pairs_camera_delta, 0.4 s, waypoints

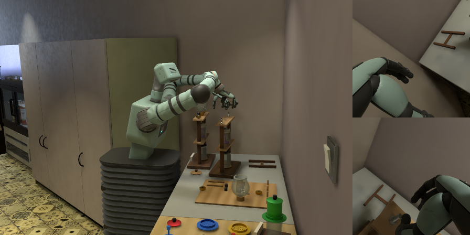R 294 -48 2058, 6 94 33, 97 2 -23, 14, tips 14 21 90, 14 58 91, 5 37 60. L 282 -62 2377, 2 98 19, -91 -6 42, 69, tips 13 1 104, 18 -80 105, 3 -79 105. Base. Camera 697, -3 -98 -20

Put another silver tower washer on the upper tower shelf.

R: position x=+17 y=+11 z=-58 rotation rx=-1.5 ry=+7.7 rz=+2.5 grip=+1 thumb thumb_x=+0 thumb_y=+0 thumb_z=+0 index index_x=+0 index_y=+0 index_z=+0 middle middle_x=+0 middle_y=+0 middle_z=+2 | L: position x=+0 y=+0 z=+0 rotation rx=+0.1 ry=+0.0 rz=+0.0 grip=+1 thumb thumb_x=+0 thumb_y=+0 thumb_z=+0 index index_x=+0 index_y=+0 index_z=+0
